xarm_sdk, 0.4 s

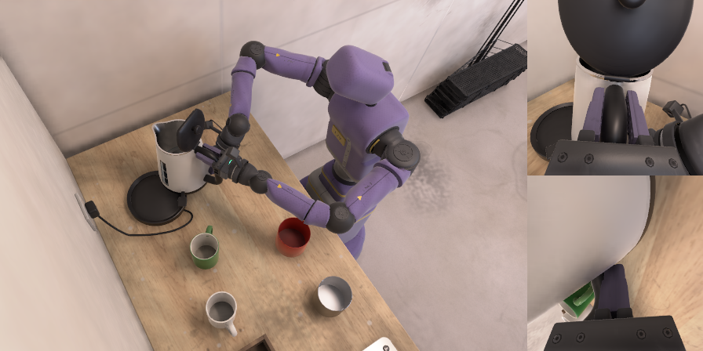R 477 -141 89, 52 9 -85, -83 -18 -53, 0. L 506 -131 228, 51 -86 2, -86 -51 0, 24. Camera 757 451 1240, -31 -38 -87, -85 52 8
right.set_servo_cartesian([477.4, -141.5, 88.6, -148.0, -1.3, -78.4])
right.set_gripper_position(0)
left.set_servo_cartesian([506.3, -130.7, 227.6, -4.2, -88.9, 124.7])
left.set_gripper_position(295)

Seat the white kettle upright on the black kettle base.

right.set_servo_cartesian([526.6, -146.5, 86.9, -147.5, -2.5, -65.4])
right.set_gripper_position(12)
left.set_servo_cartesian([549.1, -124.9, 228.4, 1.6, -87.5, 132.0])
left.set_gripper_position(0)
